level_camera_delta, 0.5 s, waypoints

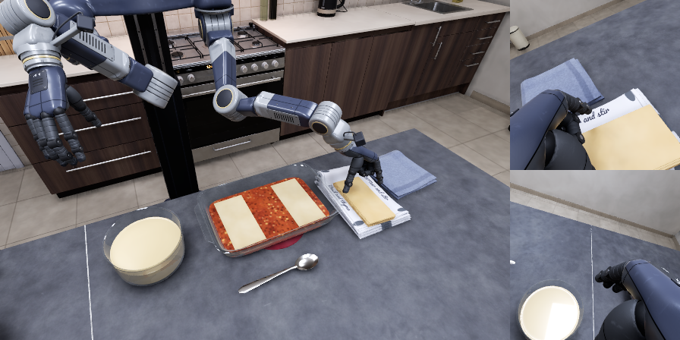R -332 325 474, 26 97 4, 10 1 -99, 96, tips 15 -12 123, 21 106 124, 4 106 125, -13 107 122, -28 104 102. L 311 577 603, 10 93 -34, -94 -3 -34, 72, tips 15 12 123, 16 -105 124, 6 -43 74, -10 -40 67, -22 -39 60. Camera 644, 0 65 76, 100 0 0

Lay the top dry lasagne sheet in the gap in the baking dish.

R500500500500500500500 L504535487500500500499t500500500i500500500m500500500r500500500l501500500
